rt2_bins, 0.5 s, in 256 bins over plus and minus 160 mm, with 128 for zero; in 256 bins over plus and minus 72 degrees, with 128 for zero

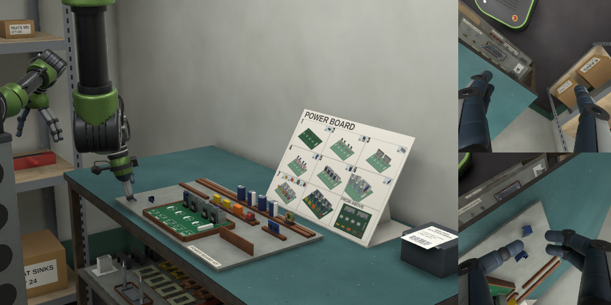R 402 69 50, 48 29 -83, 46 72 51, 30, tips 0 -24 130, 12 23 131, -12 23 131. L 324 412 175, 0 0 -100, -35 94 0, 126, tips 0 75 145, 12 -74 147, -12 -74 147. Base. Camera -685 -1256 654, 73 63 -28, 65 -76 0

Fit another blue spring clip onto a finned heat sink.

0 129 131 124 100 149 180 195 128 128 128 128 128 128 128 128 128 128 128 128 128 128 128 0 128 128 128 128 128 128 128 128 128 128 128 128
